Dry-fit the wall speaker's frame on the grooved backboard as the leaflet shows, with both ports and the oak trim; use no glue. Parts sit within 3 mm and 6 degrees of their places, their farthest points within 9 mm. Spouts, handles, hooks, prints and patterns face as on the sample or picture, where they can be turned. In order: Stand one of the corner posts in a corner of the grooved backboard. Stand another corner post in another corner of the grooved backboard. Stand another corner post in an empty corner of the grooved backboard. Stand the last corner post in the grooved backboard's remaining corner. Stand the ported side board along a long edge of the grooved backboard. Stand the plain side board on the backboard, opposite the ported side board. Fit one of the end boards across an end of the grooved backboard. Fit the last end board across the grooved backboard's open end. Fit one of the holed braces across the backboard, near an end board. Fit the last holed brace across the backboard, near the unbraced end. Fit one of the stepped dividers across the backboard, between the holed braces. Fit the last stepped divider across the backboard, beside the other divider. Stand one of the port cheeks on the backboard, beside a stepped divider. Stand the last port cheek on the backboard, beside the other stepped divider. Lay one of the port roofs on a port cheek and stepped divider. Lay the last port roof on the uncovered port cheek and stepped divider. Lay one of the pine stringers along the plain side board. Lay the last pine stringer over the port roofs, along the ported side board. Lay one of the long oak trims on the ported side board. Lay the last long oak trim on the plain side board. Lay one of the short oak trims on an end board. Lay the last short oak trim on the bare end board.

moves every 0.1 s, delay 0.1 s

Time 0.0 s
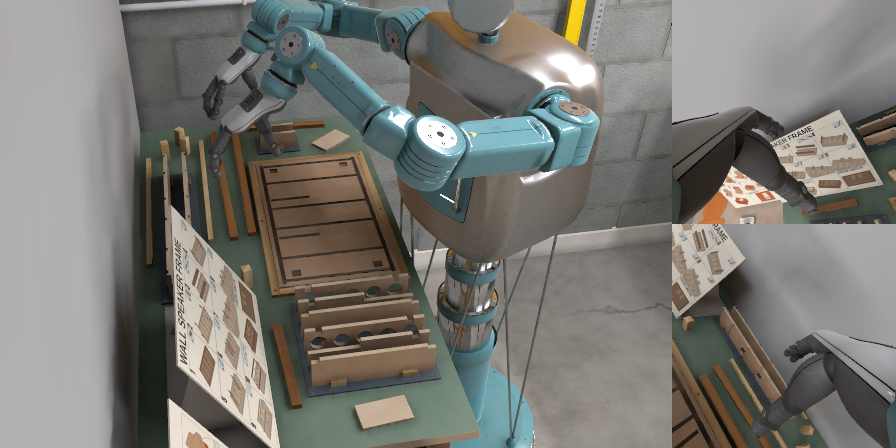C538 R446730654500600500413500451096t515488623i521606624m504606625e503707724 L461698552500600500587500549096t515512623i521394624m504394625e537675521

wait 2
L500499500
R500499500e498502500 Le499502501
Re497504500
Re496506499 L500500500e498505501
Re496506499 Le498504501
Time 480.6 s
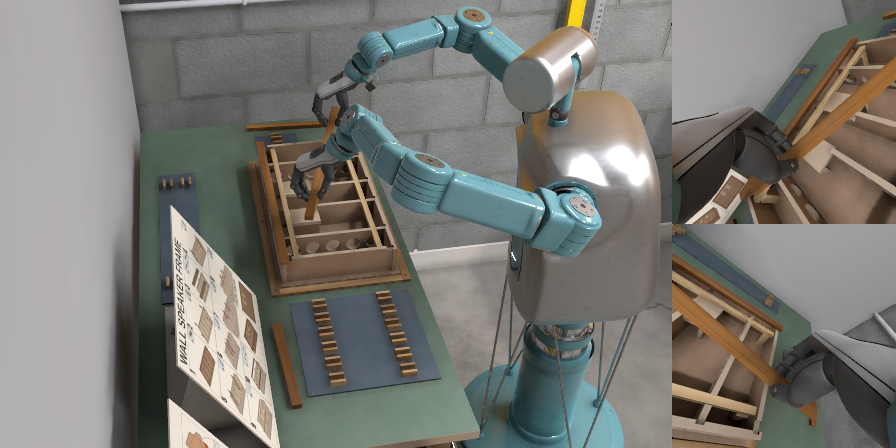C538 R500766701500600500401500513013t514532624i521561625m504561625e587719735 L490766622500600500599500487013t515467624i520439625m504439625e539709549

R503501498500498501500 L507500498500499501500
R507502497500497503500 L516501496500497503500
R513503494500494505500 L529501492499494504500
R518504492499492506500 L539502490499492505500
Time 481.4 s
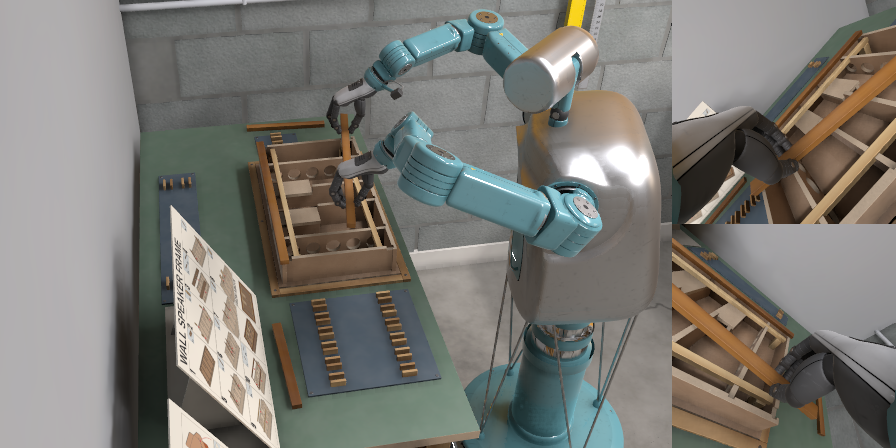C538 R510769695487599497401487495013t514532624i521560625m504561625e600724741 L515768615487599498599513504013t515467624i520439625m504439625e543701547

R521506488499491507500 L547506491499490506500e504491521
R518508489499492506500 L542509492499491505500
R512512493500494504500 L527513495499494503500
R505515497 L513515498
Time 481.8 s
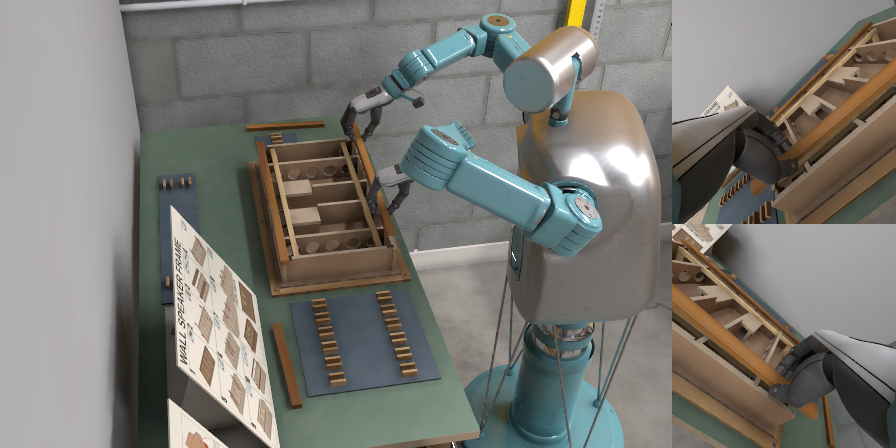C538 R518772690479598495404479484013t514532624i521560625m504561625e607728744 L531771612479598496596521516013t515467624i520439625m504439625e544699556

R501511499500499500500 L503511499499499500500
hold
hold
hold
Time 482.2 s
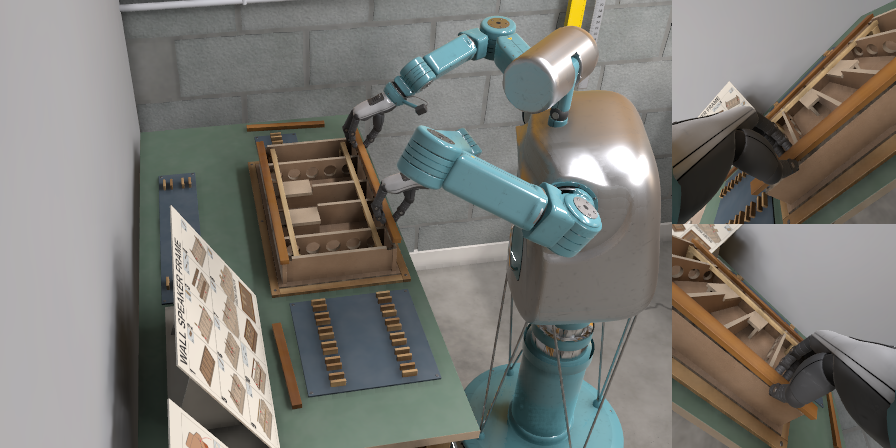C538 R518775690479598494404478484013t515532624i521561625m504561625e607729744 L531774612479598495596522516013t515467624i520439625m504439625e543700557

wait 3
R499502500 L500503500
R499505501 L500506501
R499507501 L500507501
R500506500 L500507500
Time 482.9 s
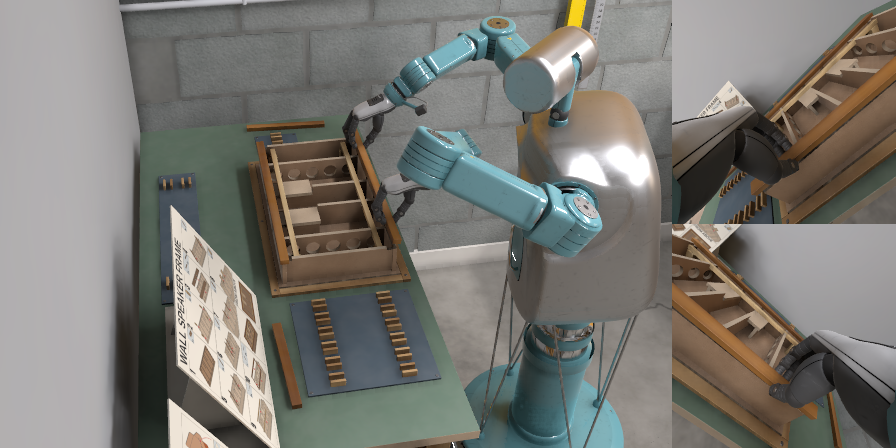C538 R518776690479598494404479484013t514532624i521560625m504561625e607729744 L531775612479598495596522516013t515467624i520439625m504439625e542702558

R498504499 L499504499
R497502499 L497502498500500499500
R496502496502500493500 L496501496502500493500
R497502493503500487500 L497502493503500487500
